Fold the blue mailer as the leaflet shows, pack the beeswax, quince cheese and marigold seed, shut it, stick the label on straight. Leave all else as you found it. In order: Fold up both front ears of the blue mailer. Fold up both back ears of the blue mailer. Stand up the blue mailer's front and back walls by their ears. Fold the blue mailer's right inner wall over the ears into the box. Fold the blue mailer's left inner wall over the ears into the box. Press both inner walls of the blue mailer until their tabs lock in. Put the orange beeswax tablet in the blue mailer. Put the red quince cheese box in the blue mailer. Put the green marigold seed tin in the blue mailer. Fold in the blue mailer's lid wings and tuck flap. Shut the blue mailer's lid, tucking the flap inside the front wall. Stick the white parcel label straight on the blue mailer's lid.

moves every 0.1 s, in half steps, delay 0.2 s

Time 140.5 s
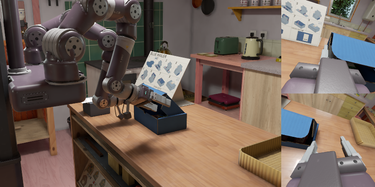C515 R523592536580549534557454432079e488498529 L504599602586504551551495414005e464530574

R502456510478474513500
R503458512479472515500
R500464518479472515500
R498472525479474515500
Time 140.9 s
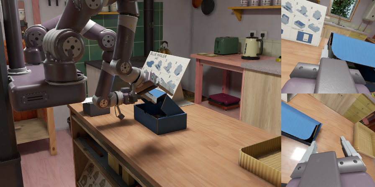C515 R523582538568563538572450452079e486478518 L504599602586504551551495414005e464530574

R494482534479474515500
R490492544477474516500
R487498548477474516500
R483502549477476514500
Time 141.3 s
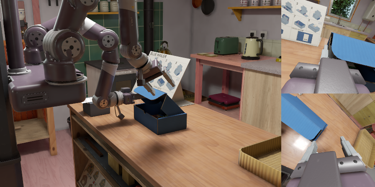C515 R523576543552576539585454476079e480466511 L504599602586504551551495414005e464530574

R483502549477474514500
R483502551477474514500
R487504548478474513500
R485508549478474513500
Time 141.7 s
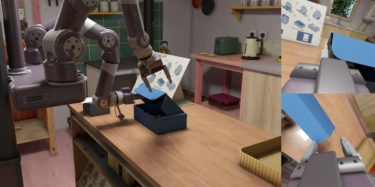C515 R521576554536587533592461501079e477464514 L504599602586504551551495414005e464530574

R482514547478474513500
R483522541478472513500
R484528537478472513500
R486536534478474513500
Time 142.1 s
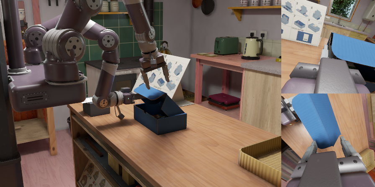C515 R518577564521595523593473525079e477467521 L504599602586504551551495414005e464530574

R490542525477480516500
R495548512476490518500
R497540503481498515500
R498522499492500508500
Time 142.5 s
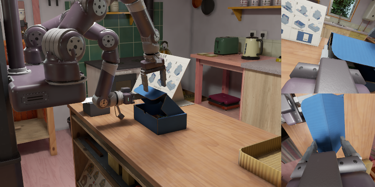C515 R516584572507599509588489546079e481477530 L504599602586504551551495414005e464530574

R498504499499500502500
hold
R500500498
hold
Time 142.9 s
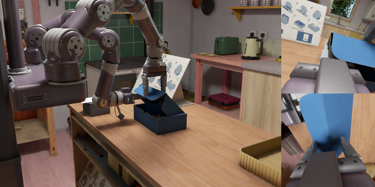C515 R516590572500600500588500547079e484484534 L504599602586504551551495414005e464530574

L500500498502500500510
L498500499
hold
L496502501500502498500
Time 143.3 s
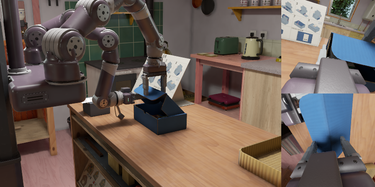C515 R516589572500600500588500547079e484484534 L504599602586504551551495414016e464530574

L491502496
R498502499 L460500477e506506482
Re502500501 L430500463500500502500e496506468
Re500502500 L436504489499506513500e480490513
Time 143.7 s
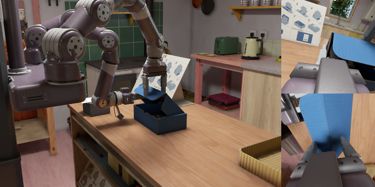C515 R516590572500600500588500547079e484484534 L503599602586503550550495414016e464530574

L458510524497510523500
L488518536494512526500
L511526528488512526500
L523530517485512524500
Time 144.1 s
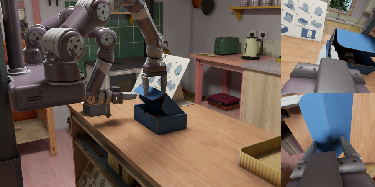C515 R516589572500600500588500547079e484484534 L491600601588514546547499411015e462528578

R499504496 L521530511487512522500
R495518497 L514530505491508514500
R492532500500502500500 L504528501
R494524499 L500518498
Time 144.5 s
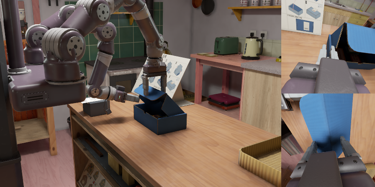C515 R516590572500600500588500547079e484484534 L496606605587532536539497408015e459522590

R497512497 L498512499
hold
hold
R507508503505500497468
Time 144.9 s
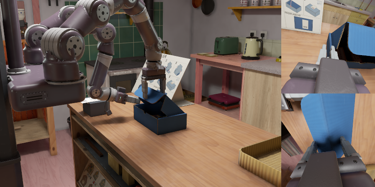C515 R515593572500600501589499546079e484486535 L496608605588532535538497408015e459523591

R514508505512500491500
R516506506516498488500
R512506505515498486500
R505514503521498483500
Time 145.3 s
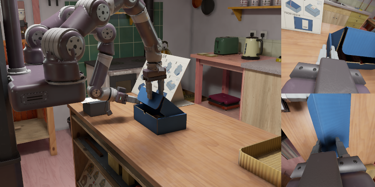C515 R517594573505600506588493546048e484486535 L497608606588532535538496408015e459523591

R495524497526498479500
R490530494527496477500
R487530491525496477500
R487532489519498483500
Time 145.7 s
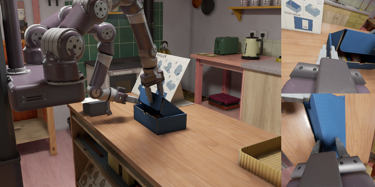C515 R517597574518596523585473545048e483484533 L497608605588532535538496408015e459523591

R487534489509498494500
R487532489492502508500
R489524490479504517500
R494516493483504514500
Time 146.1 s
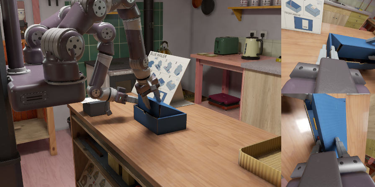C515 R514603572527590534581460543048e483487534 L497608605588532535538496408016e459523591

hold
R497508497
hold
hold
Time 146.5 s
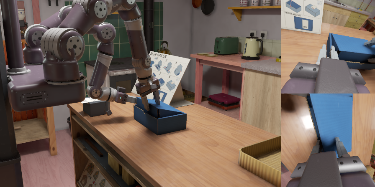C515 R513605572521594526584469544048e484488535 L497608606588532535538496408016e459523591

R493508496488502511528 L486476503501498504510
R486510493478504520500 L473442508503500505500
R482510492476504520500 L459430518512504507500
R484510494478504520500 L444444524523506509500
